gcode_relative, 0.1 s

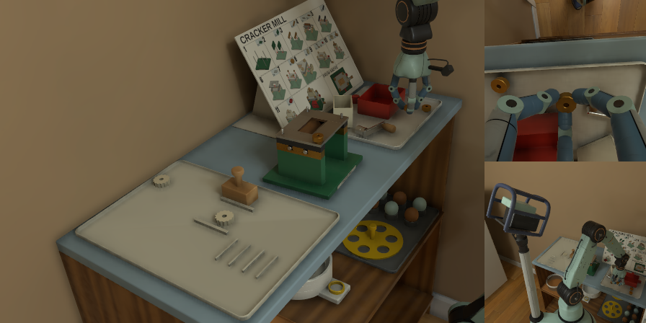R 252 -315 62, 0 0 -100, 84 55 0, 19, tips 0 -17 146, 15 9 146, -16 9 146. Base. Camera 303 1030 713, 25 -82 -52, -97 -24 -9

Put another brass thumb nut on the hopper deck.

G91 G1 X0.0 Y0.0 Z0.0 A0.0 B0.0 C0.0 S4.0
